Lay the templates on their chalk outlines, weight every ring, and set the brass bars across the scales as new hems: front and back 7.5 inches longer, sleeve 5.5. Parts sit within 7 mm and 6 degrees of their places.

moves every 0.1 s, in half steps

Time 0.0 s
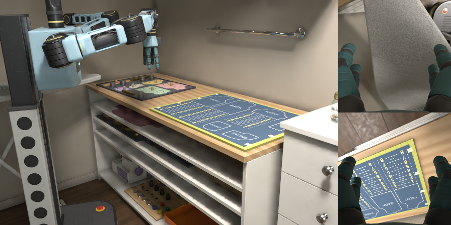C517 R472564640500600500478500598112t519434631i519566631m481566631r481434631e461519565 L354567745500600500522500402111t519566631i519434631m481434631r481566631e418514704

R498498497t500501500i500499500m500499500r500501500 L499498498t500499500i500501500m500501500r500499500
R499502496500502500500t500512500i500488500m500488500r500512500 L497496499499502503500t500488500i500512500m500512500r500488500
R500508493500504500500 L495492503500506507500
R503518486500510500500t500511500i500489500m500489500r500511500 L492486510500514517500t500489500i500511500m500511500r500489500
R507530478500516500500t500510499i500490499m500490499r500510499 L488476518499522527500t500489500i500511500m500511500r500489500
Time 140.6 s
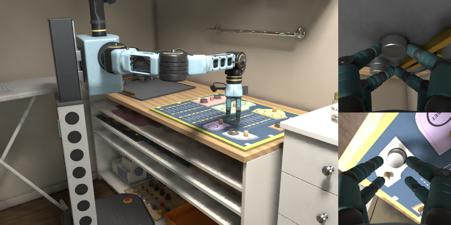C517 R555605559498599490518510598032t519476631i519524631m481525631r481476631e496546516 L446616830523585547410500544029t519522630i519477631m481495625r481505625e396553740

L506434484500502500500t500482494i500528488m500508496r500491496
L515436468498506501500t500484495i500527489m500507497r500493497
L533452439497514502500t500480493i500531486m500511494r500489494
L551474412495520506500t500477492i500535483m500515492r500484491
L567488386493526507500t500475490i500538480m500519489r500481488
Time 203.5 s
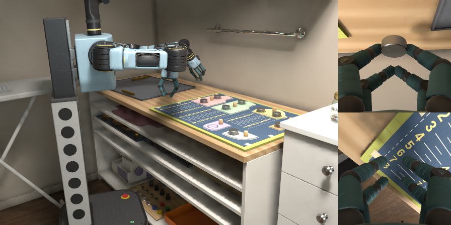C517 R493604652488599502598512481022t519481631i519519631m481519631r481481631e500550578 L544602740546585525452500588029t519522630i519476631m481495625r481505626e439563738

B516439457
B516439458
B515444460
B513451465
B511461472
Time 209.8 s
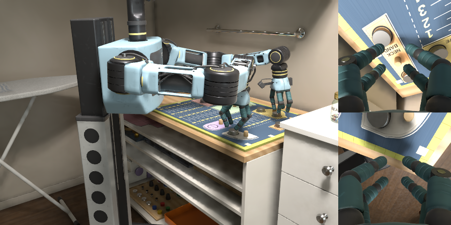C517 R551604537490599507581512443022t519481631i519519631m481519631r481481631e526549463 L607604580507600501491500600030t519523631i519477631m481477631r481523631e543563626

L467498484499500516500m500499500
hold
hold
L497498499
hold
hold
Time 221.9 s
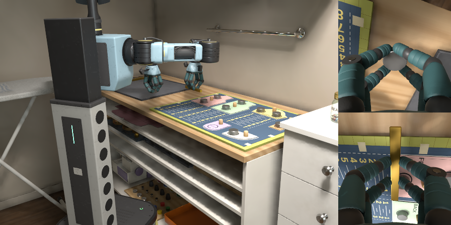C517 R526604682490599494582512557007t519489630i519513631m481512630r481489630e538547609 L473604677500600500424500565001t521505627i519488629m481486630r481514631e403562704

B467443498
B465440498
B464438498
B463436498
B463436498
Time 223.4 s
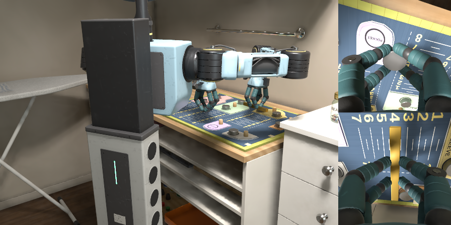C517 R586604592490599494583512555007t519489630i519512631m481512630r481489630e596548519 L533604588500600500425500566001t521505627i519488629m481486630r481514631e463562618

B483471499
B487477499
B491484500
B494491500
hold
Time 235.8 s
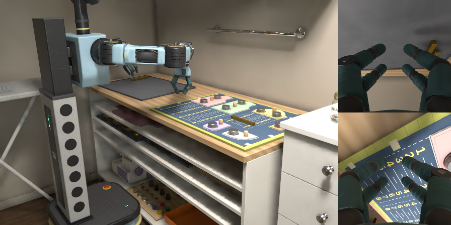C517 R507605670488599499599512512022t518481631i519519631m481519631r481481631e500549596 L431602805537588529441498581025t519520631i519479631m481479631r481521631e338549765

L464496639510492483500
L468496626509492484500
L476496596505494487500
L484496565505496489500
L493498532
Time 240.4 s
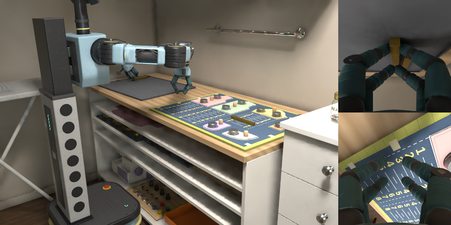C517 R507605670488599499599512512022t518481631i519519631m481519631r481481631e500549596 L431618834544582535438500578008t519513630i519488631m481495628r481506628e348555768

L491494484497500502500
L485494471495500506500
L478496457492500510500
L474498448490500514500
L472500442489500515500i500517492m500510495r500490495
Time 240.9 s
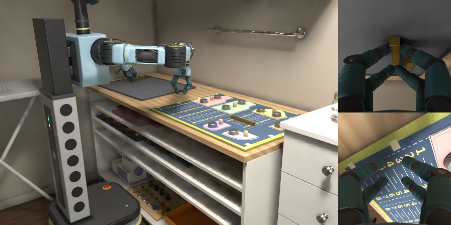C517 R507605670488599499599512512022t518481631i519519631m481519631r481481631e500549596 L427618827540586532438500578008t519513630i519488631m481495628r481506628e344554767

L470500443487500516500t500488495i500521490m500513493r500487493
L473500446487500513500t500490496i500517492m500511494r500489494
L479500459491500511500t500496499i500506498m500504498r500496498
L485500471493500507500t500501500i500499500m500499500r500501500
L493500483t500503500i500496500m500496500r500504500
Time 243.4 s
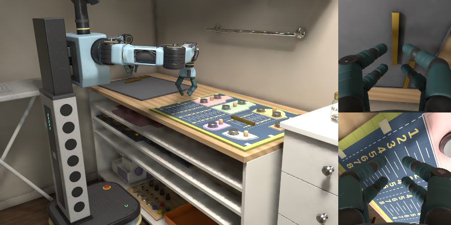C517 R513605662488599499599512512022t518481631i519519631m481519631r481481631e498549589 L427604822507599507432500574021t519519632i519481631m481481631r481519631e363552770

L500500500
hold
hold
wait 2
R501498497
R501500494
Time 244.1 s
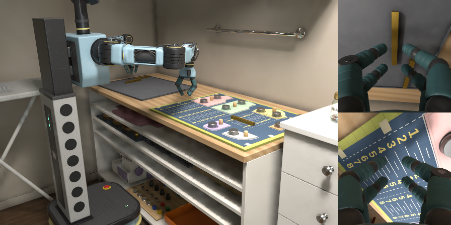C517 R513605662488599499599512512022t518481631i519519631m481519631r481481631e498549589 L427604822507599507432500574021t519519632i519481631m481481631r481519631e363552770

hold
hold
hold
hold
L501530497
L502562499500502500500e512512499
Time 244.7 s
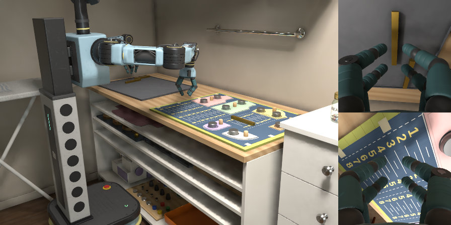C517 R513605662488599499599512512022t518481631i519519631m481519631r481481631e498549589 L427605822507599507432500574021t519519632i519481631m481481631r481519631e363552770

L503578501e515520497
L502570503t500494500i500505500m500505500r500495500
L501552502
L502534499t500494499i500505500m500505500r500495500
L501516497t500494499i500505500m500505500r500495500
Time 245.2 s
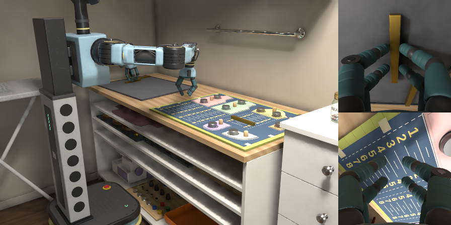C517 R513605662488599499599512512022t518481631i519519631m481519631r481481631e498549589 L428619823507600507433500574012t519514632i519485631m481485631r481515631e366556769

Lt500499500i500505500m500505500r500495500
Lt500499499i500502499m500501499r500498499
Lt500488495i500518492m500517492r500483492
L497502499t500477488i500531481m500531481r500469481
L497500499t500472483i500540471m500539472r500461472
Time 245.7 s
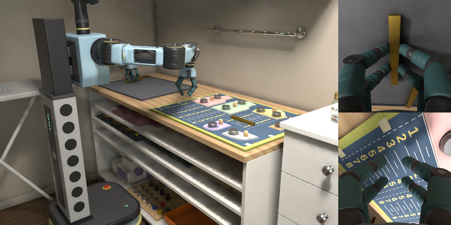C517 R513605662488599499599512512022t518481631i519519631m481519631r481481631e498549589 L428620822507599507433500574008t519512631i519487631m481488631r481512631e366556769

R499498498 L497492499
L497482499r500463473
L499460498
L499440496
L503426483500504500500
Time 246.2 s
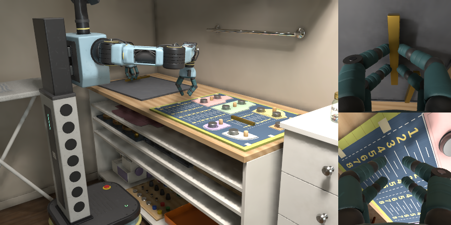C517 R513605662488599498599512512022t518481631i519519631m481519631r481481631e498549589 L428615823507600507433500574007t519511630i519488631m481488630r481511630e365555769

L510426464500510500500
L517446430498520501500
L528470399498530501500
L533490371499538503500
L540496356498544501500e483496500
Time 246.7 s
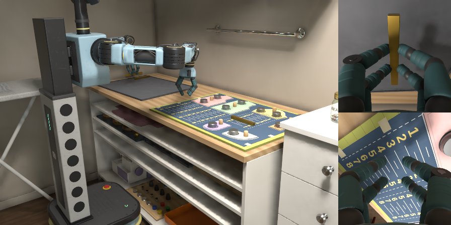C517 R513605662488599499599512512022t518481631i519519631m481519631r481481631e498549589 L432605807508600506446499584007t519511630i519488631m481488630r481511630e359552770

L541496348498546501500
L542496345497546502500
L540496346497546502500
L540498346497548502500
L540498346498548501500
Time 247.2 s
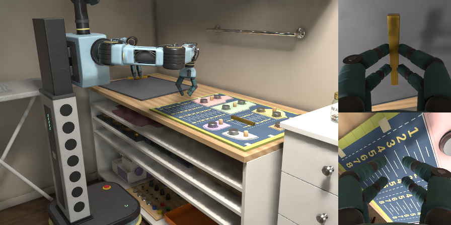C517 R513605662488599499599512512022t518481631i519519631m481519631r481481631e498549589 L441605775508600503477499597007t519511630i519488631m481488630r481511630e361553770

L540498346497546499500
L542496345497546499500e567508495
L542496345497546499500t500475485
L542496345497546499500
L540498346497546499500
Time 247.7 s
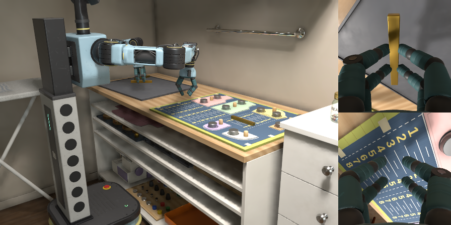C517 R513605662488599499599512512022t518481631i519519631m481519631r481481631e498549589 L451604742508600500512499599007t519511630i519488631m481488630r481511630e375555768

L540498346497546499500
L541496348499548498500
L541496348498548497500e605504455
L540496349498546497500
L535496357498542497500
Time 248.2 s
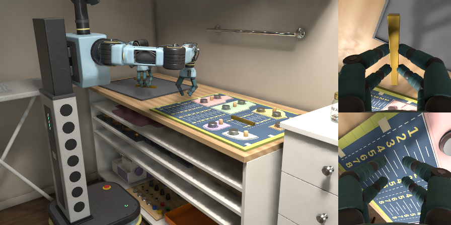C517 R513605662488599499599512512022t518481631i519519631m481519631r481481631e498549589 L460604709508600496545500589007t519511630i519488631m481488630r481511630e398557760

L533496368498540497500
L525496398498532497500
L517496430499522498500
L507498464
hold
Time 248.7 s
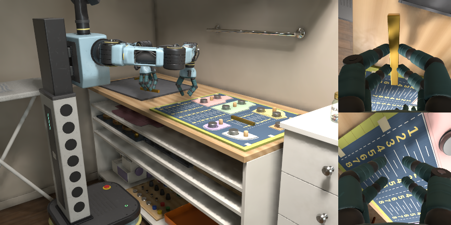C517 R513605661488599499599512512022t518481631i519519631m481519631r481481631e498549589 L466604688507600495564500577007t519511630i519488631m481488630r481511630e412557749

hold
hold
L498498501499500498500
hold
B500499499
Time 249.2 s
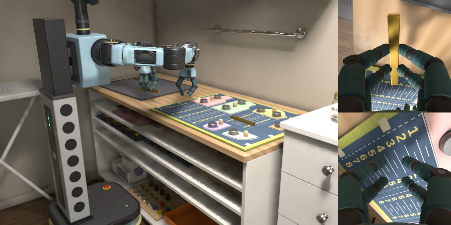C517 R513605662488599499599512512022t518481631i519519631m481519631r481481631e498549589 L466604688508599494564500577007t519511630i519488631m481488630r481511630e412557749

B501493490
B503483473
B505471455
B505462442
B505458436
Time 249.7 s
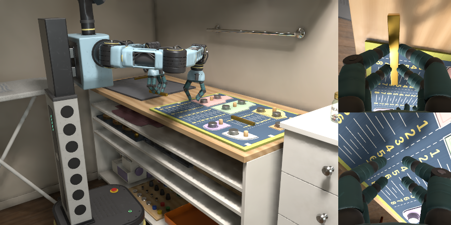C517 R524605634488599500599512498022t518481631i519519631m481519631r481481631e499549568 L480604666507599492574500567007t519511630i519488631m481488630r481511630e431557737

B505460438
L494496502500500500500 B505465446
L493496505 B504475461
B502487480
hold
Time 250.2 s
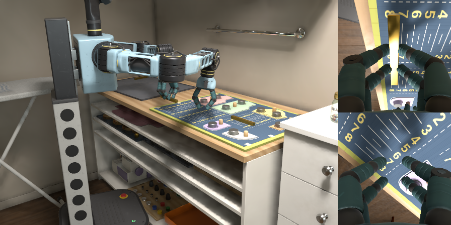C517 R530605603488599502598512484022t518481631i519519631m481519631r481481631e495549538 L491604641505600492583500556007t519511630i519488631m481488630r481511630e456557716

hold
hold
hold
hold
Lt499476486i500539470m500538472
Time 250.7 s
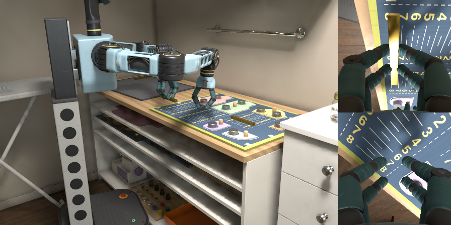C517 R530605604488599502598512484022t518481631i519519631m481519631r481481631e495549538 L491604642506600492583500556007t519511630i519488631m481488630r481511630e456557716

hold
hold
hold
hold
L498526504
L498552508
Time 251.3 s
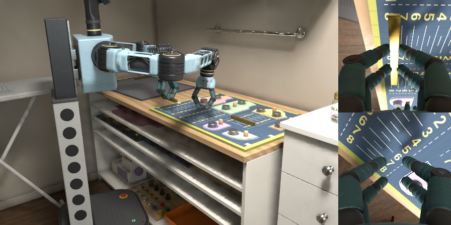C517 R530605604488599502598512484022t518481631i519519631m481519631r481481631e495549538 L491605642506600492583500556007t518511630i519488631m481488630r481511630e456558716

L500568507
L499564503
L500548500
L499532498t500481490i500531480m500531480r500470481
L497516499t500493497i500512495m500511495r500489495
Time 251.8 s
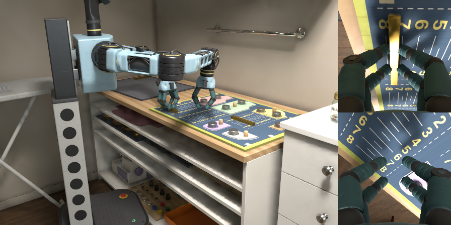C517 R530605604488599502598512484022t518481631i519519631m481519631r481481631e495549538 L492618642505600492583500556007t518511630i519488631m481488630r481511630e455564715

Lt500501500i500499500m500499500r500501500
Lt500503500i500497500m500497500r500503500
Lt500504500i500495500m500496500r500504500
hold
hold
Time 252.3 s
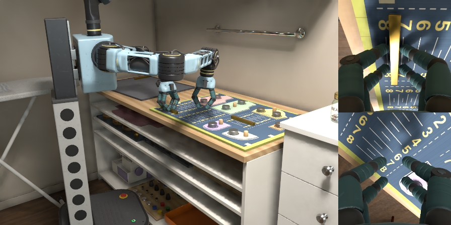C517 R530605604488599502598512484022t518481631i519519631m481519631r481481631e495549538 L491619642506600492583500556016t518516630i519483631m481484631r481516631e454564715

Lt500502500m500498500r500502500
Lt500502500i500499500r500502500
Li500499500m500498500r500502500
L498500501
Lt500501500
Lr500501500
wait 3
L497500502
L496500505
Li500499500
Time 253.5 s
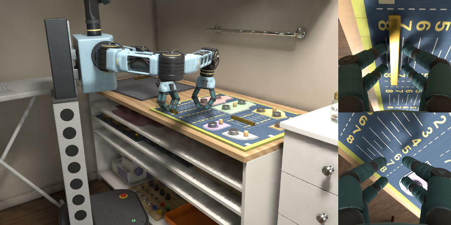C517 R530605604488599502598512484022t518481631i519519631m481519631r481481631e495549538 L491619643506600492583500556021t518519630i519482631m481481631r481519631e454564716

Lt500500501i500499501
hold
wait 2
L498494501i500499500
L498486501
L498466501
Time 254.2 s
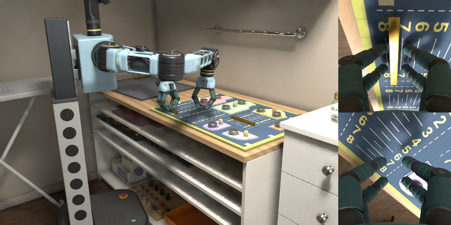C517 R530605604488599502598512484022t518481631i519519631m481519631r481481631e495549538 L491618643506600492583500556021t518519631i519481631m481481631r481519631e454564716

L497448502t500502500i500498500m500498501r500502501
L493436515502496499500
L487436533502492499500
L477454566503482498500m500499500r500501500
L470474598504474495500
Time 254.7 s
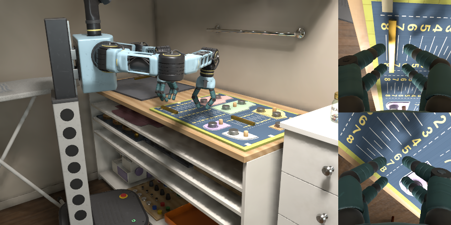C517 R530605604488599502598512484022t518481631i519519631m481519631r481481631e495549538 L490606648507599493580499560025t518521631i519479631m481479632r481520632e453559721

L461492624505468494500
L455496640507464493500e406484600
L452498646507462493500
L452498646507462493500
L452498646507462493500
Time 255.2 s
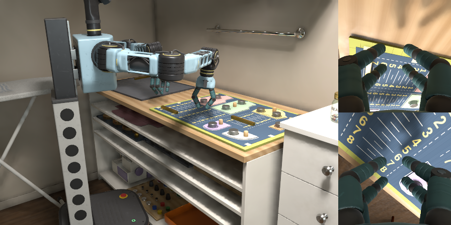C517 R530605604488599502598512484022t518481631i519519631m481519631r481481631e495549538 L481605677514599499561492579025t518521631i519479631m481479631r481521631e432556742

L452498646506462491500
L454498648506462491500
L454498648505462489500
L454498648505462489500
L452498646504462488500
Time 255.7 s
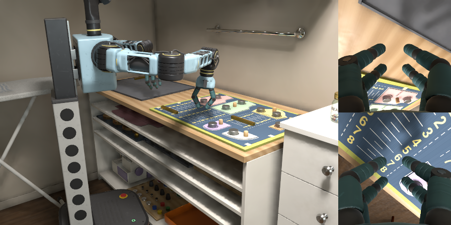C517 R529605604488599502598512484022t518481631i519519631m481519631r481481631e495549538 L472604709521597507536485592025t518521631i519479631m481479631r481521631e400551752

L452498646504462488500
L454496645503462486500
L454496645503462486500
L454496645503462486500
L453496644501464484500e420478468
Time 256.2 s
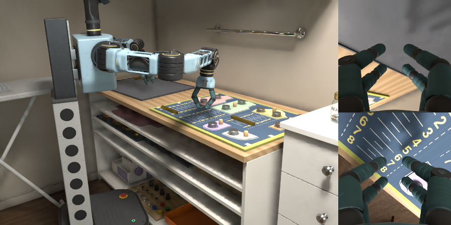C517 R529605604488599502598512484022t518481631i519519631m481519631r481481631e495549538 L462604742528595515506483598025t518521631i519479631m481479631r481521631e372543748

L453496644501464484500e432484469
L454496645500464483500e448490473
L453496644500464483500e464492479
L456496644499464481500e472494483
L455496643499466481500e483498490
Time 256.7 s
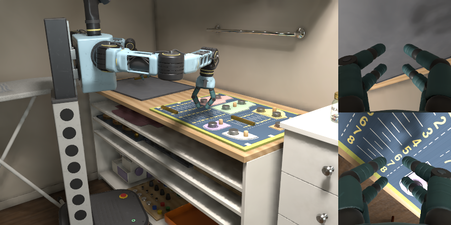C517 R529605604488599502598512484022t518481631i519519631m481519631r481481631e495549538 L454603771534592522481484597025t518521631i519479631m481479631r481521631e361540742

L455498643498466482500e496504498
L456496644499466481500e505508504
L456496644498466479500
L456496641498466479500
L459496635496468481500
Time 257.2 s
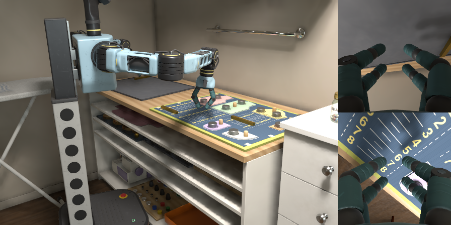C517 R529605604489599502598512484022t518481631i519519631m481519631r481481631e495549538 L444603803540587529455491589025t518521631i519479631m481479631r481521631e361541743

L463496622496470481500
L472498594497476485500
L482498563500484490500
L493498532501492494500
hold
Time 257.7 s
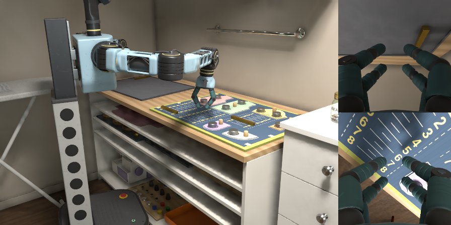C517 R529605604489599502598512484022t518481631i519519631m481519631r481481631e495549538 L437602826545583535439500579025t518521631i519479631m481479631r481521631e368544746

hold
hold
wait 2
L501498494
L503496493
hold
